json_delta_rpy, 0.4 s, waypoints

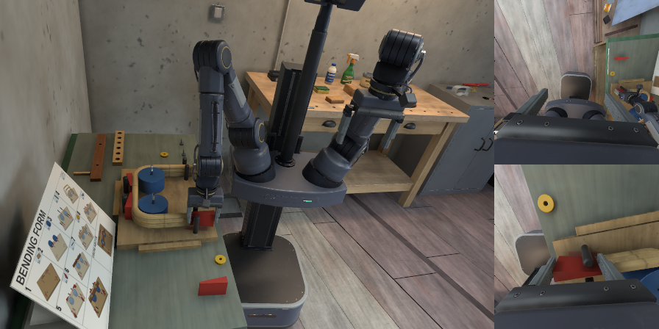R 291 -337 823, -2 0 -100, 7 -100 0, 79. L 446 21 1259, 0 0 -100, 0 -100 0, 110. Base. Camera 1125 -388 1601, -83 16 -54, 9 98 16

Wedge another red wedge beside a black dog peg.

{"right": {"position": {"x": 0.4, "y": -18.1, "z": -18.0}, "rotation": {"roll": 0.2, "pitch": -0.6, "yaw": -0.1}, "grip": 0.63}, "left": {"position": {"x": -0.3, "y": -0.4, "z": 0.2}}, "base": {"forward": -0.2, "left": -0.1, "turn_left": 0.0}}
